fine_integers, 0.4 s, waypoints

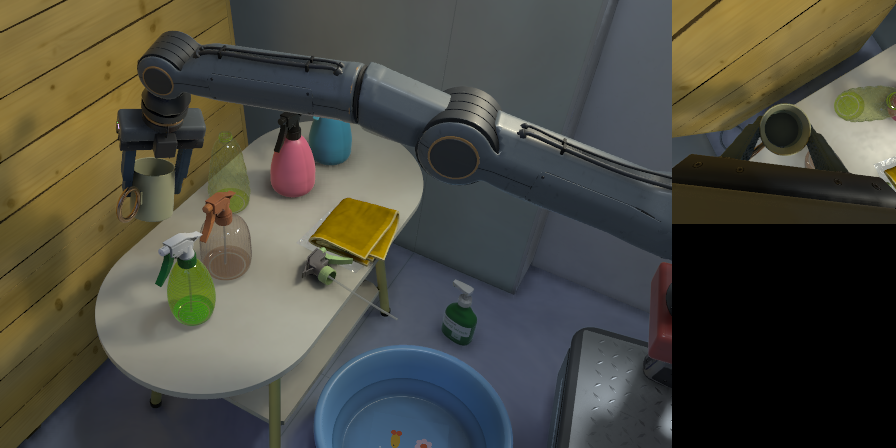R 1074 18 523, 28 -5 -96, -75 -64 -18, 73. Camera 494 827 1337, 21 -70 -68, -94 -33 5
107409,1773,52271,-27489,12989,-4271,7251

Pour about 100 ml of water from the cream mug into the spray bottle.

106636,748,53652,-26004,14632,-3221,6263
